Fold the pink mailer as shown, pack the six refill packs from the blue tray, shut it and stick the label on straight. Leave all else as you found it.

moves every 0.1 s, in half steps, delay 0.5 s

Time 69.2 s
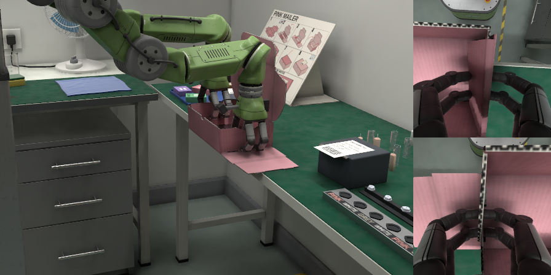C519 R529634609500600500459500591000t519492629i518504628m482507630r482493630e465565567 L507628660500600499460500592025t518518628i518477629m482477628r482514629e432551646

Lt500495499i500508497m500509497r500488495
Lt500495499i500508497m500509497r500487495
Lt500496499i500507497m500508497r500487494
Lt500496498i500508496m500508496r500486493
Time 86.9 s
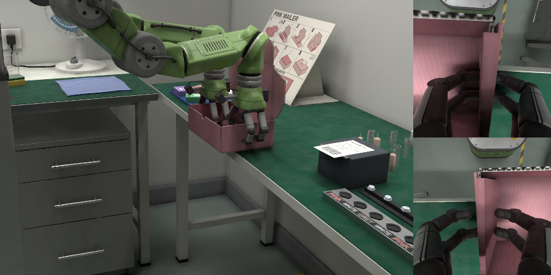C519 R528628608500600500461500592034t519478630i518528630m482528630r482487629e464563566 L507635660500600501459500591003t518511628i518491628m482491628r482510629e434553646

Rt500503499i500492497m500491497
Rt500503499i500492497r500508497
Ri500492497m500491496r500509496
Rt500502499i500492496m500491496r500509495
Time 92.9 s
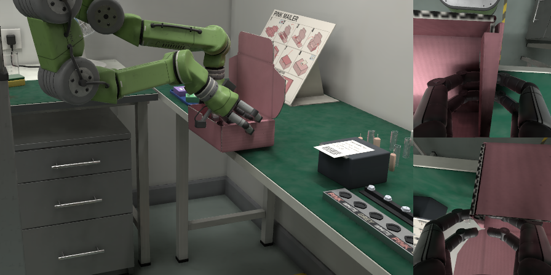C519 R532618610574564521461515591012t519486630i518514630m482515630r482486630e431572543 L507635660501600501459500591003t518511628i518491628m482491628r482510629e434553646

Rm500495500r500504500
Rt500503498i500494498m500497498r500503498
Rt500506496i500490495m500494495r500507495
Rt500505497i500492496m500496496r500505496
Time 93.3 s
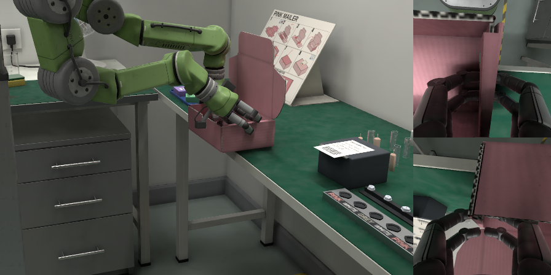C519 R532618610574564521461515591008t519488631i518512632m482509631r482492631e431572543 L507635660501600501459500591003t518511628i518491628m482491628r482510629e434553646

R500504500t499503498
R500510500t499504498i500492496m500496497
R500516500m500495497r500505497
R502518501
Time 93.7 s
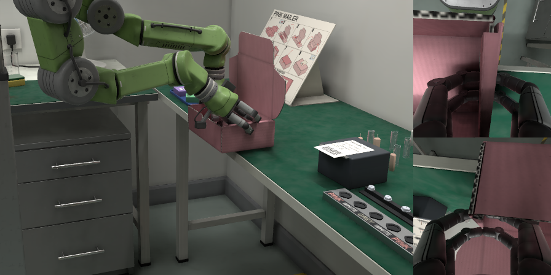C519 R532618610574564521461515591006t519489630i518511631m482506630r482494630e431572543 L507635660500600501459499591003t518511628i518491628m482491628r482510629e434553646

R500522500t500505497i500491495m500494496r500506496
R500528500t500506497i500490495m500493496r500508496
R498536499t500507497i500489495m500492496r500509496
R499542497t500508496i500488494m500491495r500510496
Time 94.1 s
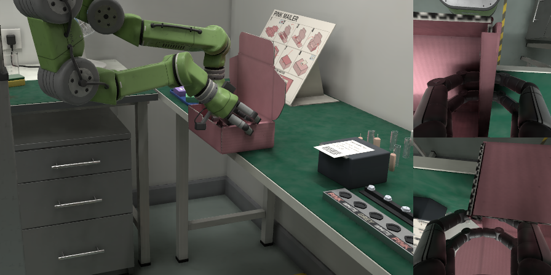C519 R532620610574564521461515591006t518489630i518511630m482506629r482494629e432572543 L507635660500600501459499591003t518511628i518491628m482491628r482510629e434553646

R499544497t500509496i500487494m500490495r500511496
R497544496r500511496
hold
hold
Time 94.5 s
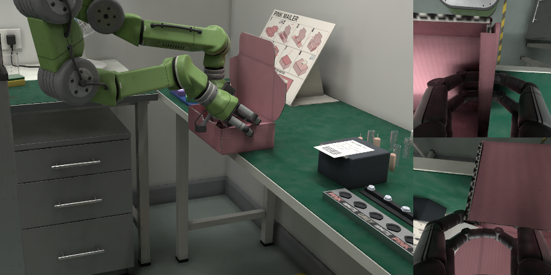C519 R532620610575563521462515591006t518488629i518510629m482506628r482494627e432573543 L507635660501600501459499591003t518511628i518491628m482491628r482510629e434553646

R497524496 L497504498
R497504496 L497492498
R499494497 L498484499
R499486497 L498478499
L498482499
